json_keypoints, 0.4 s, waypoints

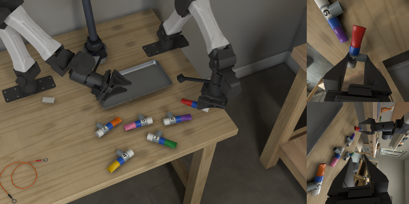R 319 2 951, 53 74 -41, 10 43 90, 34. L 429 255 852, 3 -5 -100, -70 71 -5, 45. Camera 1246 -395 2139, -54 30 -78, 44 90 4
{"right": {"points": [255.6, -87.5, 1000.6, 316.0, -9.7, 926.8, 321.5, 13.4, 975.7]}, "left": {"points": [426.2, 260.2, 971.5, 406.8, 277.6, 850.0, 452.2, 231.4, 853.4]}}

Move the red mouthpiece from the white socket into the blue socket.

{"left": {"points": [427.8, 267.2, 943.7, 410.1, 285.9, 822.7, 451.5, 242.4, 824.9]}}
